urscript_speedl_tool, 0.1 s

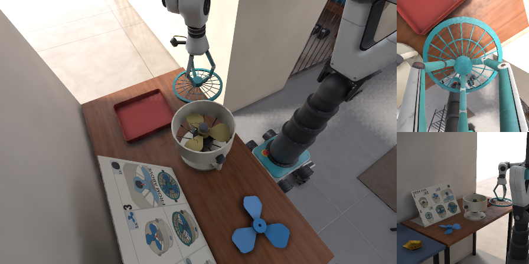R -9 535 602, 1 100 1, 57 -1 82, 39, tips 0 -27 198, 25 14 199, -19 12 197. Camera 1414, -1 84 54, 100 2 0

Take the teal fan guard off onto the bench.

speedl(in_tool([0.016, -0.022, 0.153, -0.02, 0.02, 0.61]), a=5)
rq_move(220)
set_thumb([0.000, 0.000, 0.000])
set_index([0.000, 0.000, 0.000])
set_middle([0.000, 0.000, 0.000])
